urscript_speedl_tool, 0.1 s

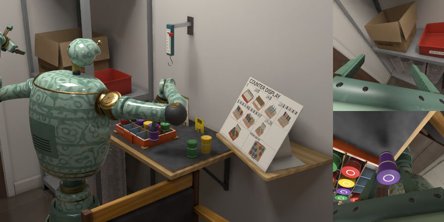R -68 885 2091, -33 94 3, -13 -1 -99, 50. L -846 610 2588, 19 41 89, 75 53 -40, 110. Base. Camera 1033, 0 36 93, 100 1 0

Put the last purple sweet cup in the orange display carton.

speedl(in_tool([-0.164, -0.186, 0.013, 0.00, 0.00, 0.00]), a=5) # right
rq_move(149) # right
speedl(in_tool([0.000, 0.000, 0.000, 0.00, 0.00, 0.00]), a=5) # left
rq_move(0) # left
set_base([0.000, 0.000, 0.00])
